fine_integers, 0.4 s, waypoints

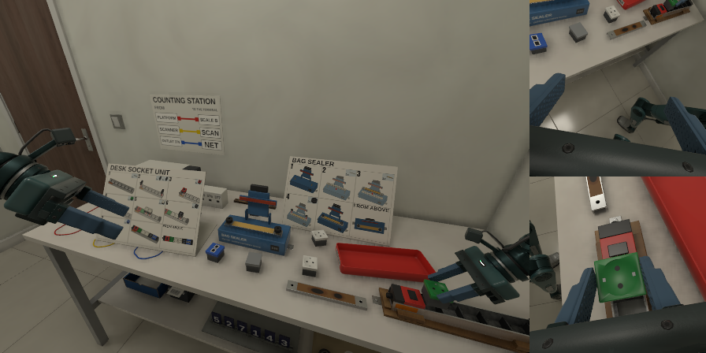R 443 -471 101, 25 62 -75, 92 -38 -1, 48. L 455 225 342, 15 -74 -66, -89 -40 24, 110. Base. Camera 121 -8 564, 91 -8 -41, -9 -100 0
44305,-47104,10085,-21735,-14448,-8203,4800,45503,22456,34224,20888,-11978,7214,11000,0,0,0

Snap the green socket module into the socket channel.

44249,-47025,7200,-21729,-14513,-8299,4249,45509,22456,34219,20888,-11977,7213,11000,41,16,3
